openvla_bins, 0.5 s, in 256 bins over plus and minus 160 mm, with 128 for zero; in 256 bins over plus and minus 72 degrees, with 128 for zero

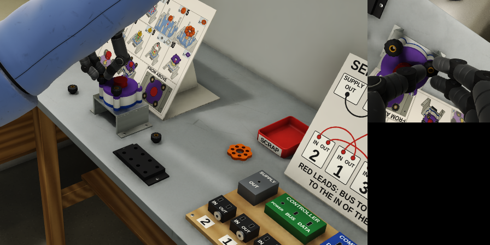R -192 -124 1405, -5 82 57, -91 -27 31, 6, tips 0 -15 176, 15 15 177, -15 13 177. Camera 832, 5 -82 -56

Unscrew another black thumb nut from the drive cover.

128 127 129 133 51 76 4 128 128 128 128 128 128 128 128 128
